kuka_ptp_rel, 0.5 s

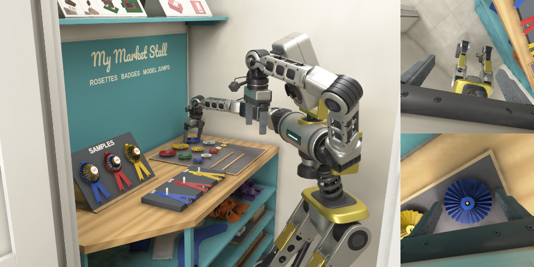R joints 71 84 -68 43 -97 79 15, 322 -761 893, 12 -18 -98, -84 -55 0, 96. L joints 154 34 -110 100 143 -101 61, 313 135 1192, 0 0 -100, 0 -100 0, 110. Torso joints 348. Base. Camera 789 1346 1533, -23 -93 -27, -97 24 0

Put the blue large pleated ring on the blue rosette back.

R: PTP_REL {A1 -0.06, A2 0.00, A3 -0.03, A4 -0.01, A5 0.04, A6 -0.06, A7 -0.01}
R: GRIP(73.4)
